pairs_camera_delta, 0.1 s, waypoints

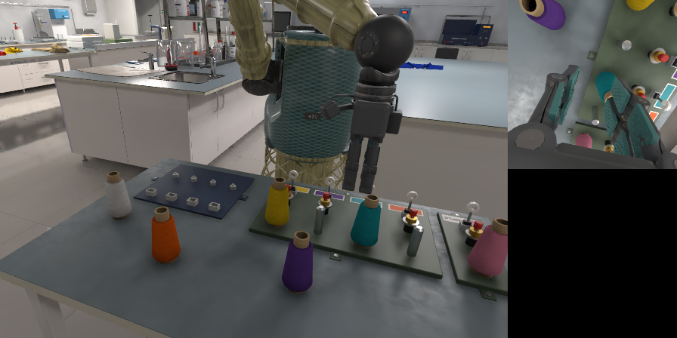R 198 14 591, -2 91 42, 34 -39 85, 44. Camera 455, 3 -90 -43

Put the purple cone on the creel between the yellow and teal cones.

position x=-76 y=+34 z=-44 rotation rx=+0.0 ry=-0.7 rz=-0.3
